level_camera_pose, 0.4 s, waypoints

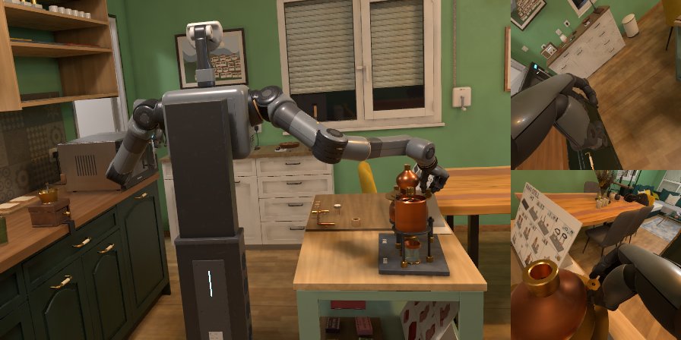R 595 458 1688, -14 91 40, 94 0 34, 18, tips 17 30 124, 25 66 125, 6 63 124, -13 42 57. L -457 296 2175, 0 100 0, -22 0 -98, 17, tips 17 -23 108, 26 -69 109, 6 -44 75, -13 -40 67. Base. Camera 1464, -2 20 98, 100 8 0
R649615672486591540594500534018t500500500i500500500m500500500r500500500 L386574794500600500478500402017t500500500i500500500m500500500r500500500 B500500500

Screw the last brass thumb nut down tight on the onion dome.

R649615672483591537590500543020t500498500i500501500m500501500 L386574794500600500478500402016t500501500m500500499r500500499
